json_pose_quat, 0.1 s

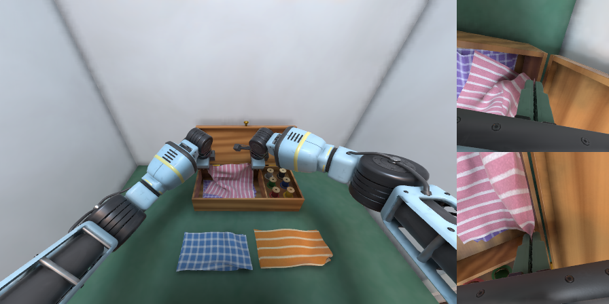R 672 -118 124, 40 0 -92, 92 0 40, 2. L 674 99 127, 41 0 -91, 91 -1 41, 2. Base. Head 0 38. Camera 152 0 609, 79 0 -62, 0 -100 0
{"right": {"position": [0.672, -0.118, 0.124], "rotation": [0.144, 0.692, 0.693, 0.143], "gripper": 0.002}, "left": {"position": [0.674, 0.099, 0.127], "rotation": [0.146, 0.695, 0.688, 0.148], "gripper": 0.002}, "base": [0.000, 0.000, 0.000], "head": [-0.002, 0.663]}

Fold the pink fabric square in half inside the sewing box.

{"right": {"position": [0.666, -0.117, 0.131], "rotation": [0.147, 0.693, 0.691, 0.143], "gripper": 0.000}, "left": {"position": [0.668, 0.099, 0.133], "rotation": [0.151, 0.696, 0.688, 0.143], "gripper": 0.000}, "base": [0.000, 0.000, -0.001], "head": [-0.004, 0.663]}
